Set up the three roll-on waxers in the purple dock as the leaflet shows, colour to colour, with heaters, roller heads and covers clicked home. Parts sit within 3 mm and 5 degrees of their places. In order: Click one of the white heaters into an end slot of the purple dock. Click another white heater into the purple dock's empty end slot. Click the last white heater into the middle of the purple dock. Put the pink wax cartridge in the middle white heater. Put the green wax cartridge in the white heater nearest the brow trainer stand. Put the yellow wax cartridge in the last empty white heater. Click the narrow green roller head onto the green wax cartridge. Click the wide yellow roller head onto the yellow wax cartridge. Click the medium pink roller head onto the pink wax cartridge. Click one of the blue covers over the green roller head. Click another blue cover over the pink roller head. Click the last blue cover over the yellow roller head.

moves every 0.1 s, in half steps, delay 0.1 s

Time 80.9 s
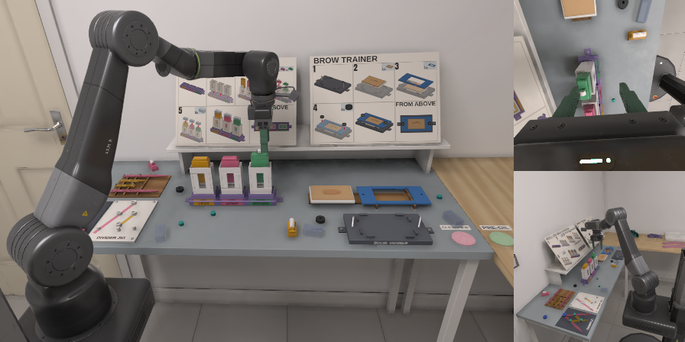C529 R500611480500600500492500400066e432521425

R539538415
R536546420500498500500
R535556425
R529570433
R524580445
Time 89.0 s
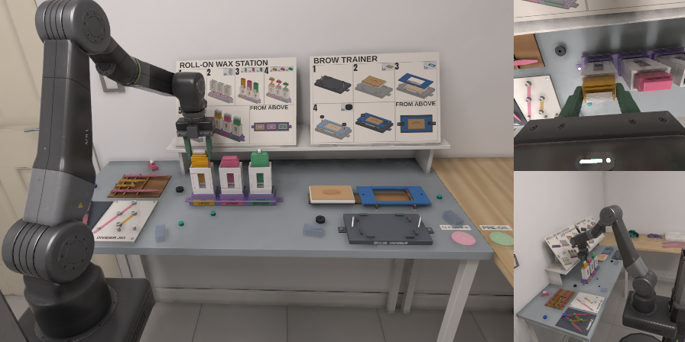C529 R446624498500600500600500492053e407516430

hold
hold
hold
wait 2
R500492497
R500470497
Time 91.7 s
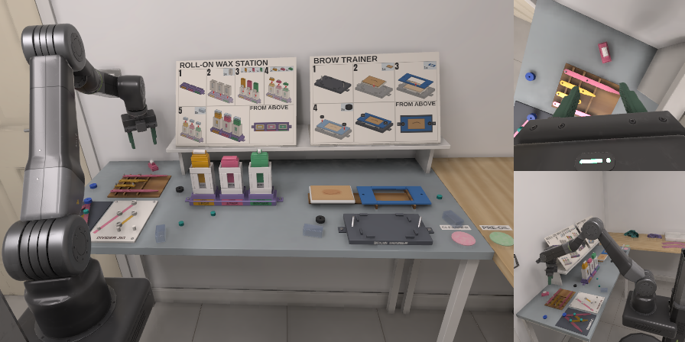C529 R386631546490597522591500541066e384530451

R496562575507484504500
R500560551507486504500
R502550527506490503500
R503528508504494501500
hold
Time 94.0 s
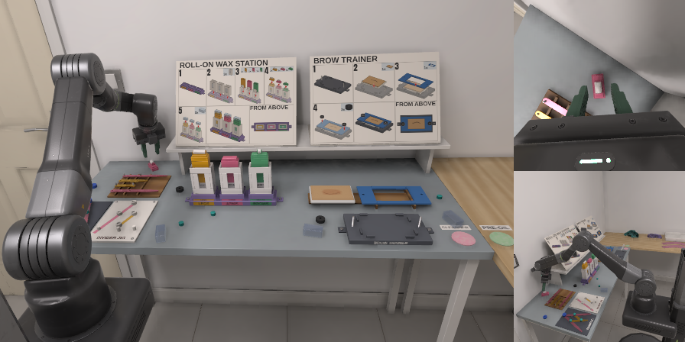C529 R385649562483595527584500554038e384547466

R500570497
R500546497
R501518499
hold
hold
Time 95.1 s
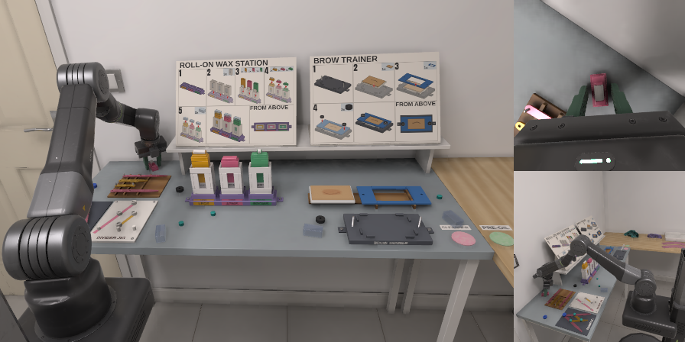C529 R384662562483595526584500555030e384553470

hold
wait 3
R501468499
R500438497
R501418484
R503416469
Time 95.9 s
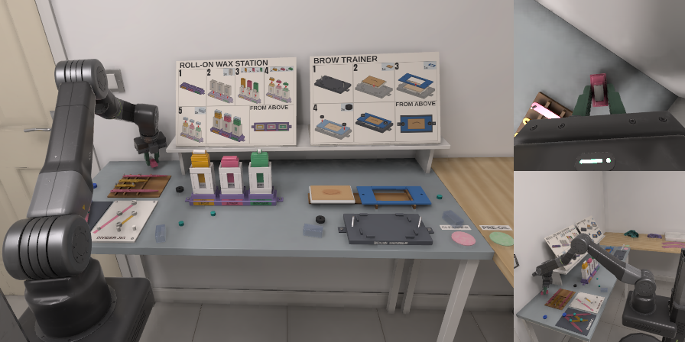C529 R384656562483595526584500555025e384550468

R505418446
R509428425
R516438412500498500500
R526444408500494500500
R535450408500486500500
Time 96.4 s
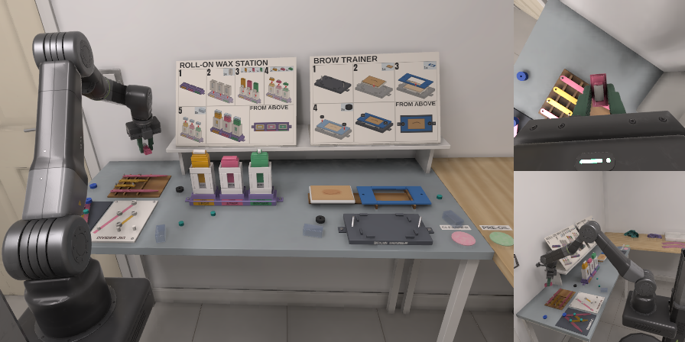C529 R386636546482595527583500555025e386531452

R542454409497478500500
R552456413497474500500
R560456419500474500500
R569458424500474500500
R576458431499474499500
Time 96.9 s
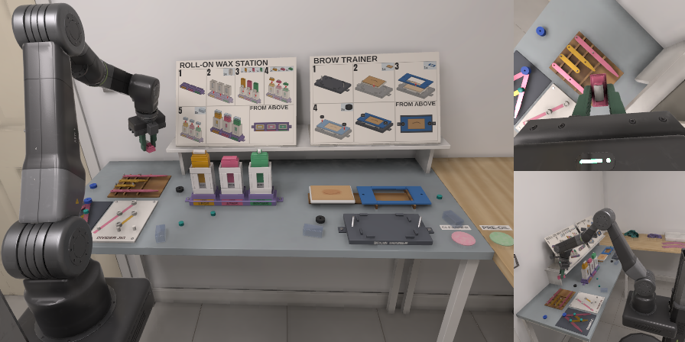C529 R400623521477595523570499571025e394515431

R582460440499474499500
R587460446497474500500
R590462451499474501500
R593462457500474500500
R596464462499474499500
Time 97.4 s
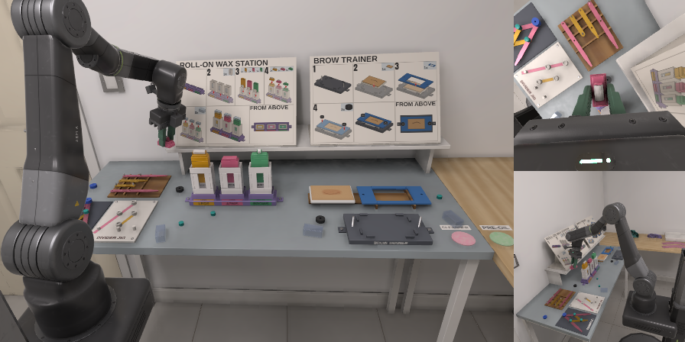C529 R420613508473595517553500585025e402512423

R600468467499474499500
R602474471500474500500
R603480475500476500500
R603490478499476499500
R602502482500476497500
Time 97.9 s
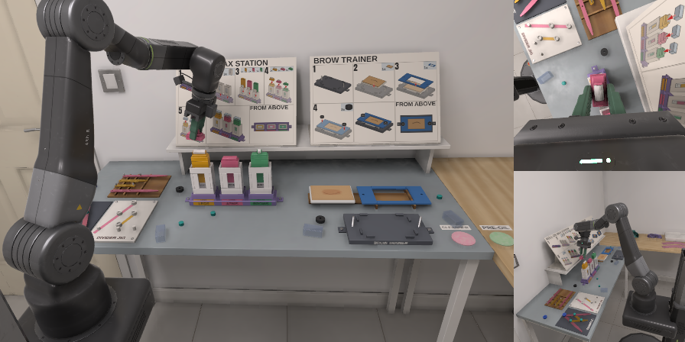C529 R447606499469595510532500595025e413514424

R589522487501476499500
R572538489500480500500
R547548493500484500500
R523548494501486499500
R506530494
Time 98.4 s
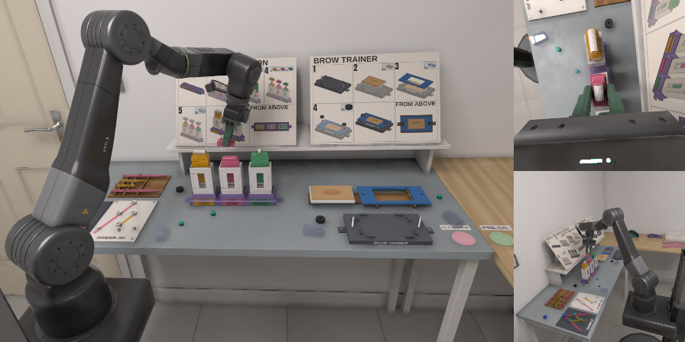C529 R469613496468595504513500599025e426523432

R500510497
R499500499500500500500
hold
hold
R496506499499498499500
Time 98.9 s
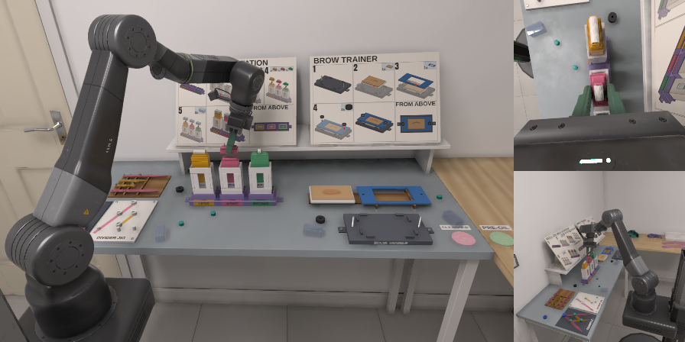C529 R470617496468595503509500600025e428524433

R497516500
R497520500
R499516499
R497514497
R497516497
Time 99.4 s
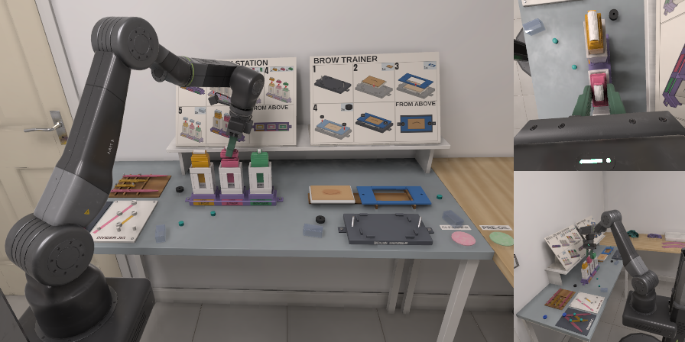C529 R470621496469595502508501600025e429526435

R499516499
R497520500
R496522499
R496524499
hold
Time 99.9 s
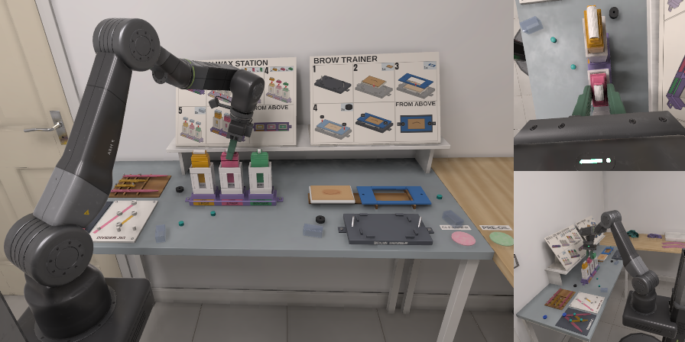C529 R470623496469595502508500600025e429526436

hold
R497508500
R497502500
R496500499
hold
hold
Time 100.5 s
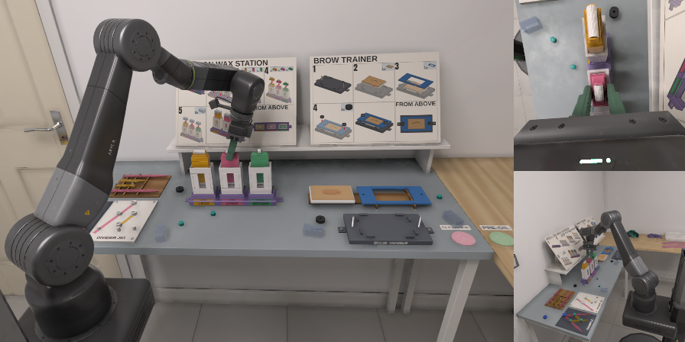C529 R470623496469595502508500600025e429526435

R499500499500500500513
hold
hold
hold
hold
hold
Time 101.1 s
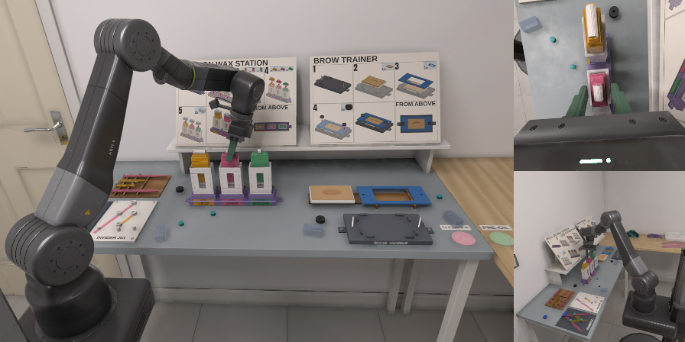C529 R470624496469595502508501600038e429526436

R497482497
R497454497
R497434497
R499432499
R499450499
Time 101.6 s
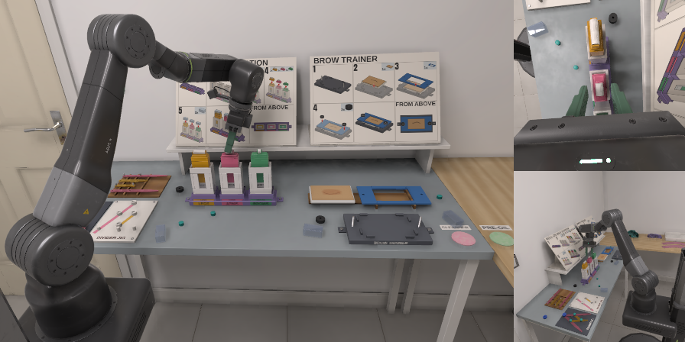C529 R470614496469595502508500600038e427524433

R499476499
hold
hold
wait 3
R494498497
hold
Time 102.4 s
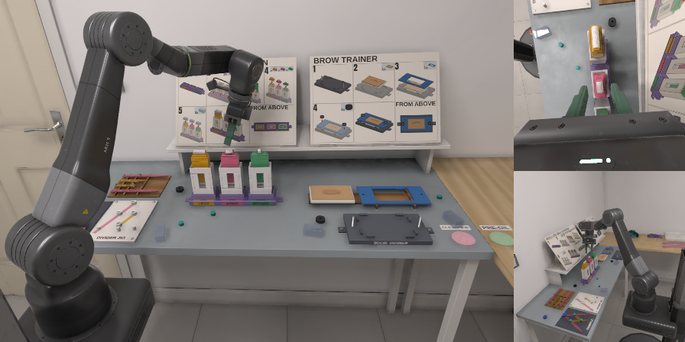C529 R470609496469595502508501600038e426523432

hold
hold
hold
B500495500
B500486500
B500476500
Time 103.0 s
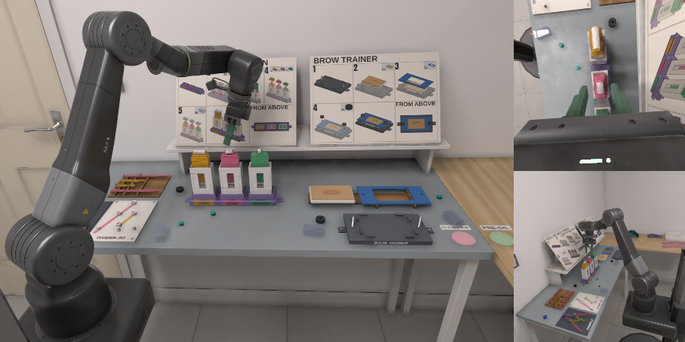C529 R470609496469595502508501600038e429523431

B500467499
R501498499 B500458499
B499451499
B499444500
B500438500
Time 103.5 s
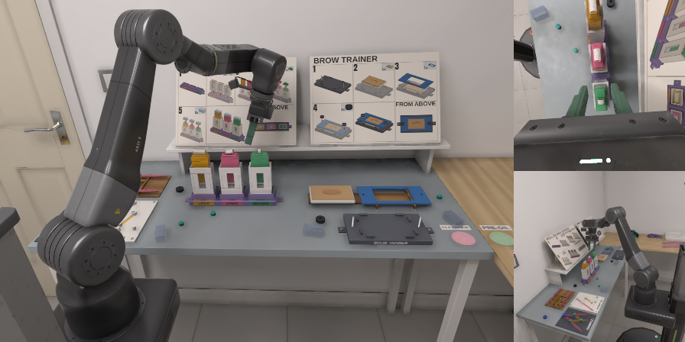C529 R489609495469595502508501600038e446523430

B500434499
B499432499
B499430499
B500430499
B500431499
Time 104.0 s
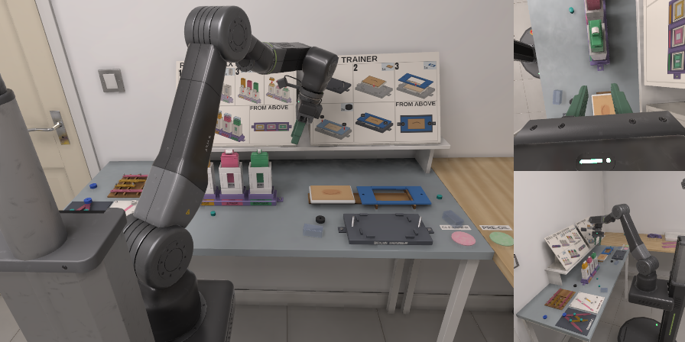C529 R524609491469595502508501600038e481523427

B500435499
B499439499
B499444499
B500451500
B500459500
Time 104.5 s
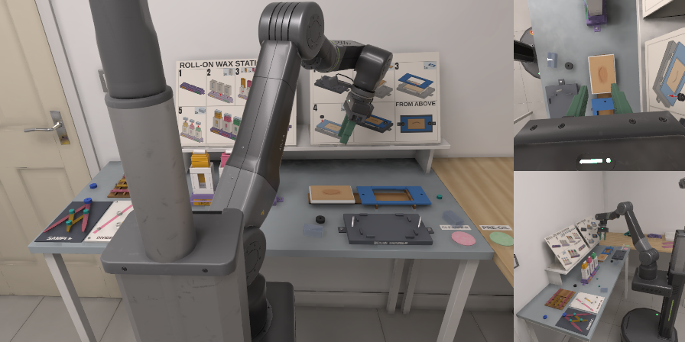C529 R559609488469595502509501600038e515523424

B500468500
B500477499
B500487499
hold
hold
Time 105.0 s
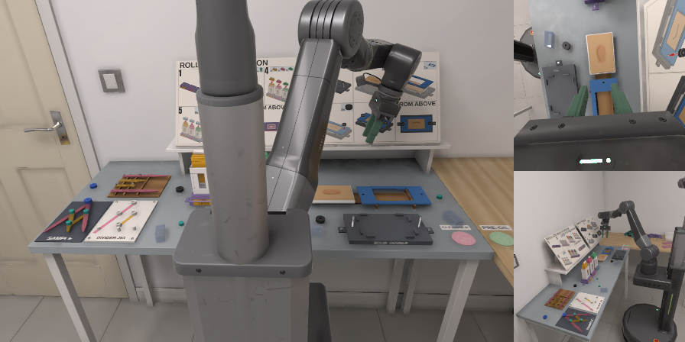C529 R575609487469595502509501600038e531522423

hold
hold
hold
hold
hold
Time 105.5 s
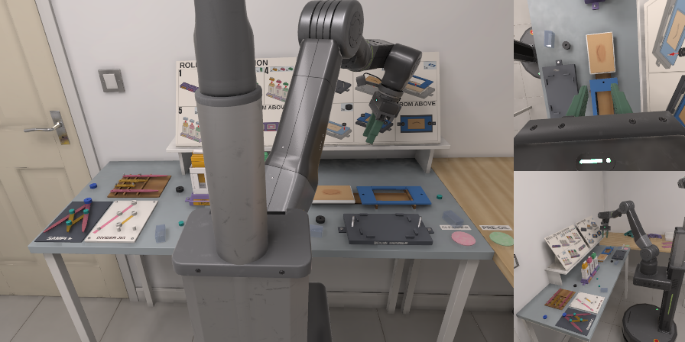C529 R574609487469595502509501600038e531523423

R517508489500510497500
R537520477500522494500
R551530468499532493500
R556532466499536490500
R561532464497536489500
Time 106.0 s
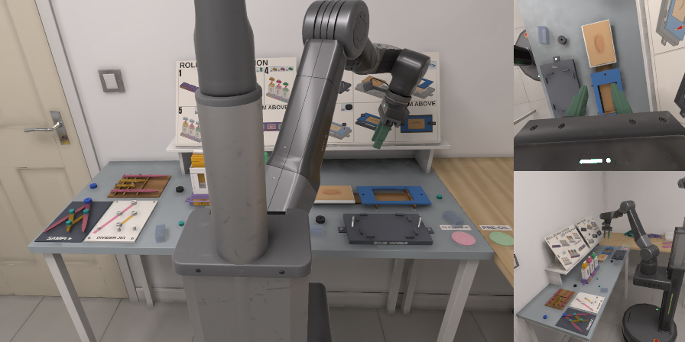C529 R583614482473596507526501596038e534523420

R561532464496536490500
R559534466496536490500
R561534464496536490500
R559532463494536492500
R559532463494536492500
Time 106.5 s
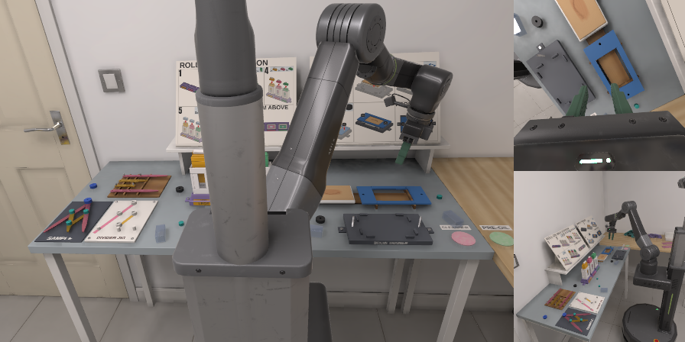C529 R600624473484598510557501582038e541525419

R559532463494536492500
R559534463494536492500
R559534463493536493500
R559532463493536493500
R558534461493536493500
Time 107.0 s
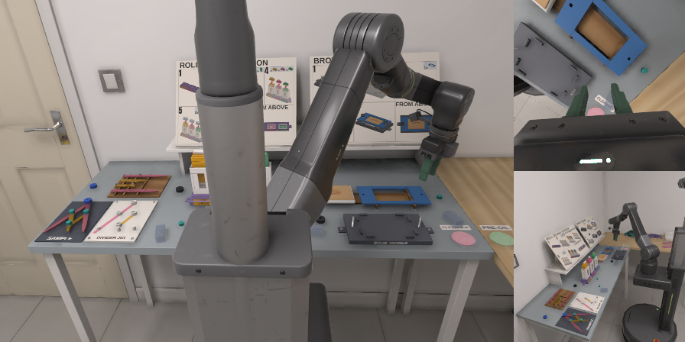C529 R615632465493599508579501562038e548529418

R556536463491536494500
R553542466491536494500
R548546468493534496500
R532542476494528497500
R518534484494522497500
